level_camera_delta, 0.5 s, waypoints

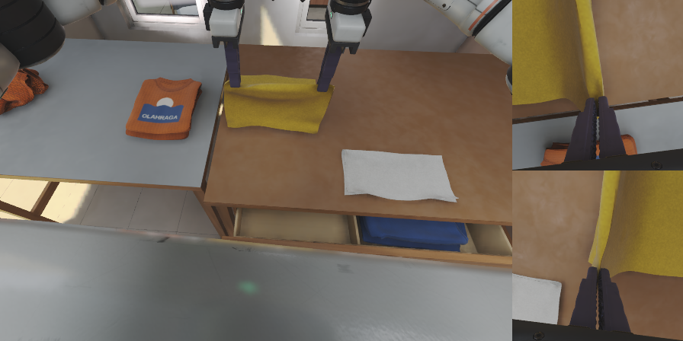R 162 358 447, 0 100 1, 8 -1 100, 4. L -52 358 463, 0 100 0, -7 0 -100, 5. Base. Head 6 60. Camera 670, 0 87 50, 100 0 0

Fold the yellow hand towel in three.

R498523472511499499496 L497523473511500500502 B500500500
